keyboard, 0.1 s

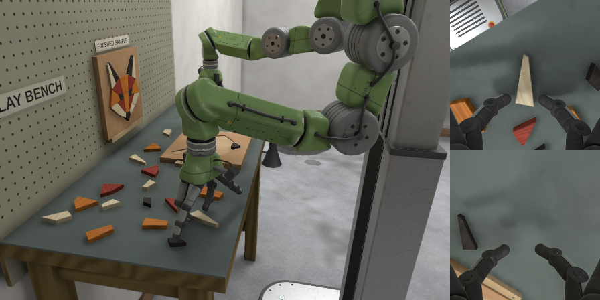R -55 383 1351, 0 100 0, 83 0 56, 126, tips 18 -103 128, 18 106 126, -18 21 146, -18 -29 147. L -46 428 642, 0 100 0, -63 0 -77, 126, tips 18 96 134, 18 -106 126, -18 -26 147, -18 26 147. Base. Camera 449, 0 39 92, 100 0 0

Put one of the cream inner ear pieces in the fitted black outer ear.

L> f1
